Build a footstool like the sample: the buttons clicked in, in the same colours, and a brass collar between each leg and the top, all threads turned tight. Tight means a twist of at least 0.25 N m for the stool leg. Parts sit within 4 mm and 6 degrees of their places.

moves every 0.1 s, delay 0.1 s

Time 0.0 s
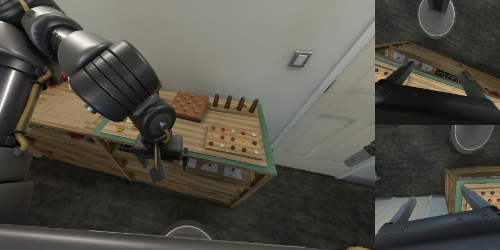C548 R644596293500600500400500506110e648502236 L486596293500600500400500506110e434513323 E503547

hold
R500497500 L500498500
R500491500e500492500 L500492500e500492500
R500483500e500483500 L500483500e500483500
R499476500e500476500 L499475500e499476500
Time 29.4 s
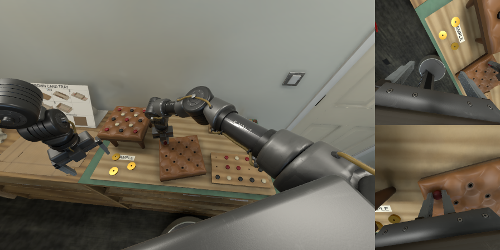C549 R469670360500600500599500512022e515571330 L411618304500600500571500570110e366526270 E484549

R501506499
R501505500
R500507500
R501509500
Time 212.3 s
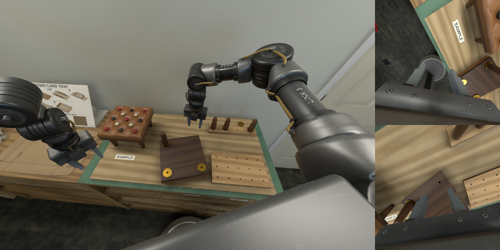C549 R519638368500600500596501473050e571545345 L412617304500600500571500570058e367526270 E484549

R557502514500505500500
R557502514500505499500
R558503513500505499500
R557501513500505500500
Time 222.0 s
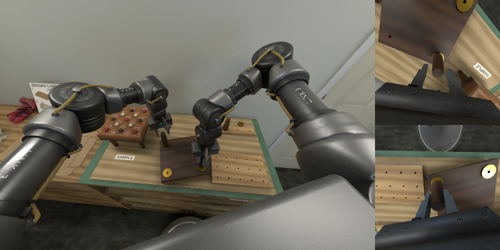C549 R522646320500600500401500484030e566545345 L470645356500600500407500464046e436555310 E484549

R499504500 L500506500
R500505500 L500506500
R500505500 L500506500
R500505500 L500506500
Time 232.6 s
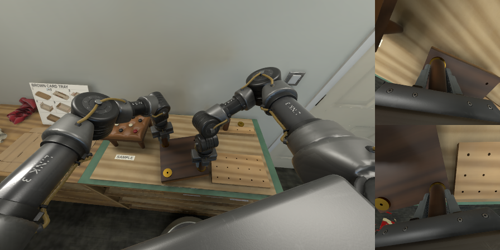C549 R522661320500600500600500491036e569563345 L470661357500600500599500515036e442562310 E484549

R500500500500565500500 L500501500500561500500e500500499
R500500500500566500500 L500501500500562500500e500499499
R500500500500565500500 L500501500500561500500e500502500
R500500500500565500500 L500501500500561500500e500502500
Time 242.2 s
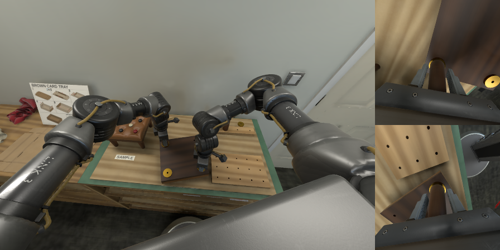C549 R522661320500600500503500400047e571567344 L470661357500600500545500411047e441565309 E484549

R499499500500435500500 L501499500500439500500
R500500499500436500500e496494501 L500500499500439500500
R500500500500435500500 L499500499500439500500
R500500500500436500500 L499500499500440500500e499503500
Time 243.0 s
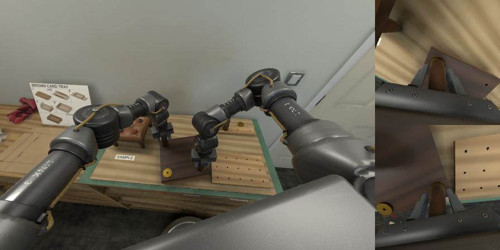C549 R522661320500600500597500524047e568562345 L470661356500600500584500555047e440571308 E484549

R500499500500434501500 L499499500500439500500e501497502
R500500500500436500500 L499500500500439500500e501500501
R500501500500436500500 L500500500500439500500e501500501
R500500500500435500500 L500500500500438500500e502501501
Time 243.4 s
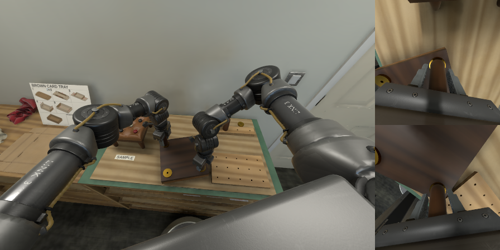C549 R522661320500600500542500591047e567560345 L470661357500600500515500599047e440570309 E484549

R500500500500435500500 L500500500500439500500e501500500
R500499500500435500500 L500500499500439500500e501501501
R500500500500435500500 L500500499500440500500e500500500
R500500500500435500500 L500500499500439500500e500501500
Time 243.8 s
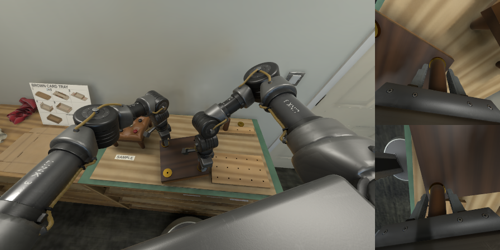C549 R522661320500600500455500589047e565558346 L470661357500600500436500577047e440570308 E484549

R500500500500436500500 L500500500500439500500e501501500
R500499500500435500500 L500500500500439500500e500500499
R500499500500435500500 L500499500500439500500e500499499
R500500500500440500483 L500499500500443500483
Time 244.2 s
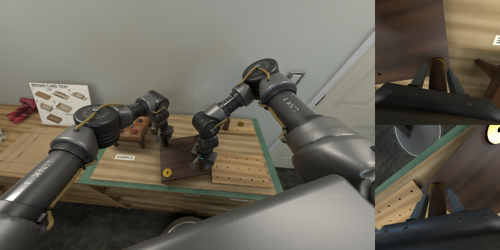C549 R522661320500600500402500521047e564555346 L470661357500600500400500503047e441570308 E484549

R500500499500460500500 L500500500500462500500
R500500500500483500500 L500501500500484499500
R500500500 L500500500
hold
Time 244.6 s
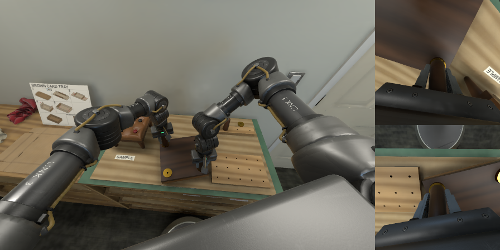C549 R522661320500600500401500485036e563555346 L470661357500600500405500469036e440572308 E484549

hold
R500500500500501500493 L500500500500501500493
R500500500500500500504 L500500500500501500504
R500500500500500500500
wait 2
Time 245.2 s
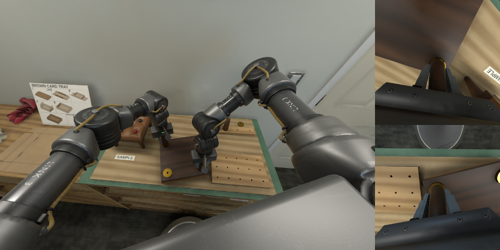C549 R522661320500600500401500485036e563555346 L470661357500600500405500470036e440572308 E484549

R500500500500525500500e500500500 L500500500500523500500
R500500500500550500500 L500500500500547500500
R500500500500564500500 L500500500500560500500e501486503
R500500500500564500500 L500500500500560500500
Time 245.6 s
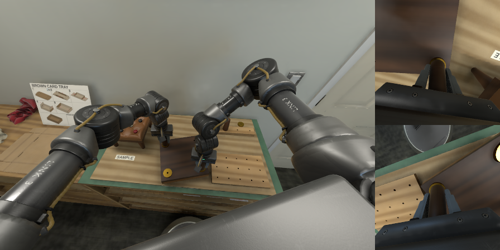C549 R522661320500600500407500537036e564556346 L470662357500600500402500519036e441569309 E484549

R500500500500566500500e504505500 L500500500500562500500
R500500500500565500500 L501500500500562500500
R500500500500564500500 L500500500501560500500
R500500500500565500500e505506500 L500500500501561500500
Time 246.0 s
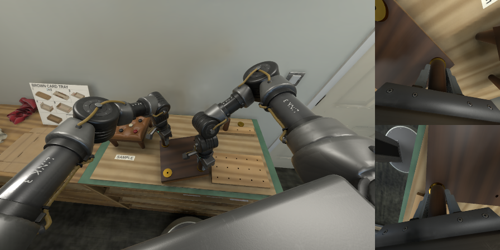C549 R522661320500600500472500596036e566559346 L470661357500600500450500587036e441564310 E484549

R500500500500565500500 L500500500500560500500e501496500
R500500500500565500500 L500500500500561501500e502501499
R500500500500565500500 L500500499500561500500e500502500
R500500500500565500500 L500500499500561500500e500500500
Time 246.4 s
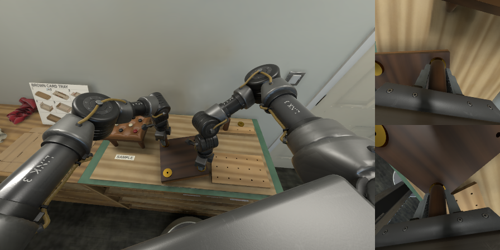C549 R522661320500600500557500582036e567560345 L470661357500600500531500595036e442562310 E484549

R500500499500565500500 L500500499500561500500e500500500
R500500499500566500500 L501500499500562500500e500501499
R500500499500565500500 L501500499500562500500e500502500
R500500499500565500500 L500500499500562500500e500500500
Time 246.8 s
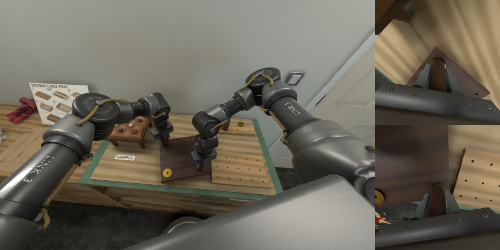C549 R522661320500600500600500507036e569563345 L470661356500600500592500540036e442563309 E484549

R500500499500565500500 L500500499500561500500e500501501
R500500499500565500500 L500500499500561500500e500501501
R500500499500565500500 L500500499500561500500e499501500
R499500499500565500500 L500500499500561500500e500499501
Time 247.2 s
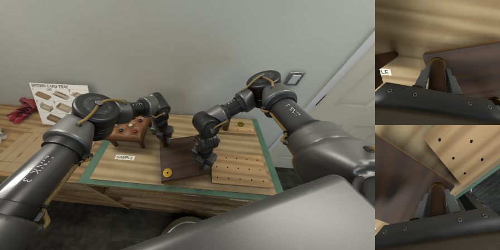C549 R522661320500600500567500426036e570565344 L470661356500600500590500457036e441563309 E484549

R499500499500564500500 L500500499500560500500e500499501
R499500499500564500500 L500500499500561500500e500500501
R499500500500566501500 L500500499500562500500e500501501
R499500500500565501500 L500500499500561500500e501500501
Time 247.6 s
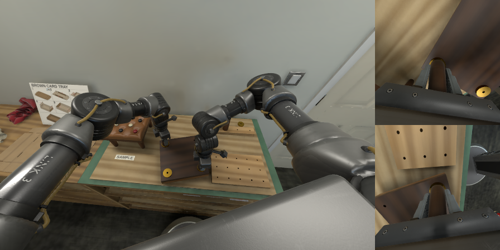C549 R522661320500600500485500401036e571567344 L470661356500600500529500404036e441562310 E484549

R499500500500565501500 L500500499499561500500e503500500
R499500500500561500511 L500500499500558500511
R499500500500541500500 L500500500500538500500
L500500500499516500500
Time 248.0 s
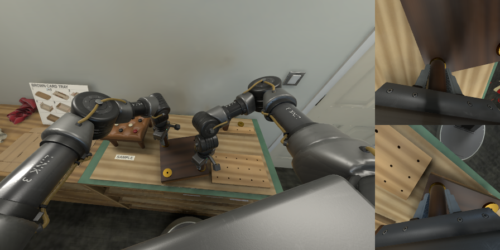C549 R522661320500600500420500440038e571569344 L470661356500600500457500410042e441561310 E484549

hold
R501500500500500500500
hold
hold
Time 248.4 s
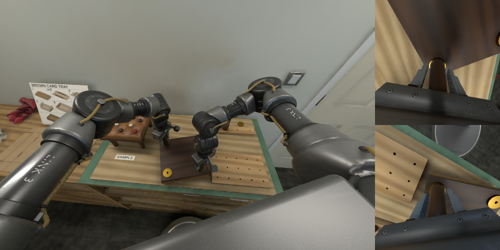C549 R522661320500600500418500443047e572569344 L470661357500600500455500411047e442561310 E484549

hold
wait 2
R500500500500477500500 L500500499500476500500
R500500500500455500500e497494501 L500500499501452500500
R499500500500442500500 L500501500500439500500
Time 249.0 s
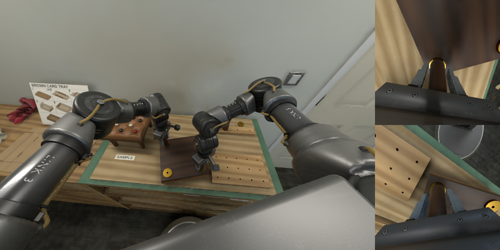C549 R522661320500600500438500421047e571569344 L470661356500600500484500401047e441563310 E484549

R499500500500441500500 L499501500500439500500
R500501500500441500500 L500501500500439500500
R500500500500441500500e498493502 L500500500500439500500
R500500500500440500500 L501501499500438500500
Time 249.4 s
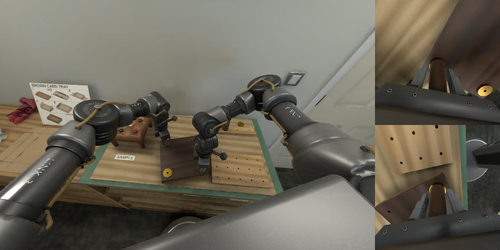C549 R522662320500600500515500401047e571567344 L470662357500600500564500423047e441568309 E484549

R500500499500441500500 L500501499500439500500
R500501499500441500500 L499501500500438500500e501506500
R499501500500441500500 L499501500500438500500
R500500500500441500500e497494501 L500500500500438501500e502499500
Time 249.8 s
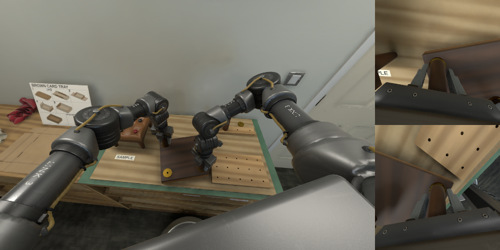C549 R522662320500600500582500443047e570565345 L470662357500600500600500497047e441572308 E484549

R500500500500441500500 L500501500500438500500
R500500500500441500500 L501500500500439500500e501498500
R500501499500441500500 L500501499500442500500
R500500500500441500500e497493501 L500502500500463500500e502498501
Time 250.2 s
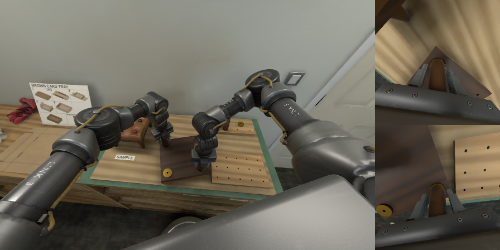C549 R522662320500600500598500521047e568563345 L470663357500600500569500573047e441572308 E484549

R500500500500441500500 L500506500500484500483
R500500500500441500500
R500501500500441500500 L500505500
R500501501500441500500e497494501
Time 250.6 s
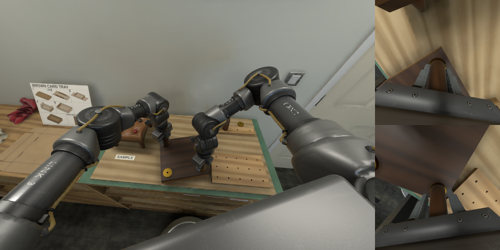C549 R522662320500600501552499586047e567562346 L470663357500600500557500582037e441572309 E484549

R500501501499441500500
R500500501499441500500 L500505500499501500492
R500501501500445500500e496495500
R500503501500464500500
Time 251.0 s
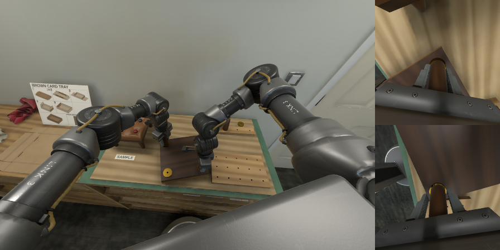C549 R522662320500600500474500597047e565559346 L470663357500600500557500582036e441572309 E484549

R500506501500484500483
R500506501
hold
hold
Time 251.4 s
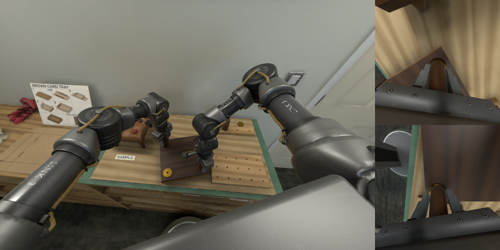C549 R521663321500600501460499592037e565559346 L470663357500600500557500582036e442572309 E484549

hold
hold
R500505500499501500492
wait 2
R500505500499523500500
R500504500499546500500
R500504500499559500500e503509499
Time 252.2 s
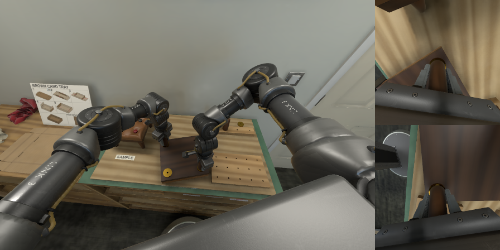C549 R521663320500600501478499597037e566560346 L470663357500600500558500582036e442572309 E484549

R500504500499560500500e504507500
R500504500499561501500e505508499
R500505500499561501500e506509499 L500505500499504500500
R500505500499561501500 L500505500499523500500
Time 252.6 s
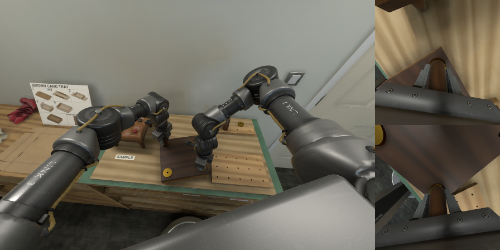C549 R522663321500600501555499583037e567562346 L470663357500600500558500582036e441571309 E484549

R500505500499561501500 L500505500500544500500
R500505500499560501500 L500505500500557500500
R500505500500559501500 L500505500500558500500
R500504500500550501500e505507499 L500505500500550500500
